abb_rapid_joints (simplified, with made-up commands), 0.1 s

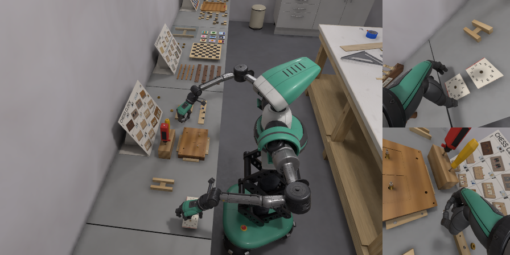R joints 91 59 -93 97 91 -46 -9, 554 -197 931, 1 -2 -100, 71 71 0, 0, tips 17 36 106, 19 55 108, 6 43 69, -10 41 61, -21 40 55. L joints 60 106 -69 113 85 -38 14, 423 476 944, 0 0 -100, -100 0 0, 84, tips 15 3 125, 24 -96 125, 6 -96 125, -10 -40 66, -21 -39 60. Torso joints 267. Base. Camera 334 1166 2155, 9 -73 -68, -99 -13 1
T_ROB_R: MoveAbsJ [90.8,58.7,-93.3,96.6,90.8,-46.2,-9.0], v10, fine, tool0;
T_ROB_R: g_MoveTo 0.0;
T_ROB_R: Set_thumb [17.1,35.8,106.0];
T_ROB_R: Set_index [18.7,54.8,107.7];
T_ROB_R: Set_middle [6.4,43.3,68.6];
T_ROB_R: Set_ring [-9.5,41.2,61.1];
T_ROB_R: Set_little [-21.2,40.3,55.4];
T_ROB_L: MoveAbsJ [59.9,105.8,-68.5,113.2,84.7,-37.9,13.8], v10, fine, tool0;
T_ROB_L: g_MoveTo 83.5;
T_ROB_L: Set_thumb [14.8,2.6,124.6];
T_ROB_L: Set_index [24.0,-96.0,125.2];
T_ROB_L: Set_middle [6.1,-95.8,125.4];
T_ROB_L: Set_ring [-9.7,-39.8,65.9];
T_ROB_L: Set_little [-21.4,-39.2,59.6];
Set_torso [267.1];
Set_base [0.0,0.0,0.0];

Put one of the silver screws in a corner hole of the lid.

T_ROB_R: MoveAbsJ [92.2,53.6,-95.1,102.3,81.9,-46.2,5.9], v400, fine, tool0;
T_ROB_R: Set_thumb [17.3,37.9,105.1];
T_ROB_R: Set_index [18.9,53.0,106.7];
T_ROB_R: Set_middle [6.3,43.3,68.5];
T_ROB_R: Set_ring [-9.6,41.1,61.5];
T_ROB_R: Set_little [-20.9,40.2,55.4];
T_ROB_L: MoveAbsJ [59.9,105.8,-68.6,113.2,84.6,-37.8,13.9], v10, fine, tool0;
T_ROB_L: g_MoveTo 83.3;
T_ROB_L: Set_thumb [14.9,2.5,124.6];
T_ROB_L: Set_index [24.0,-96.2,125.2];
T_ROB_L: Set_middle [6.1,-95.4,125.3];
T_ROB_L: Set_ring [-9.8,-40.5,65.4];
T_ROB_L: Set_little [-21.3,-39.2,59.6];
Set_base [0.1,-0.1,0.0];
